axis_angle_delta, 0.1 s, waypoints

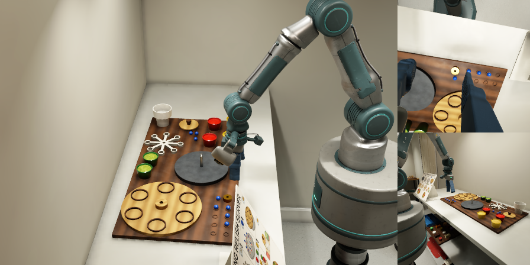R 457 162 998, 0 4 -100, 10 99 4, 87. Base. Camera 414 1546 2026, 10 -84 -53, -99 -11 0

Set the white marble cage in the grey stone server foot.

position: 5.3 -5.5 -1.5; rotation: -0.68 -0.36 0.64 0.9
base: 0.0 -0.1 0.0
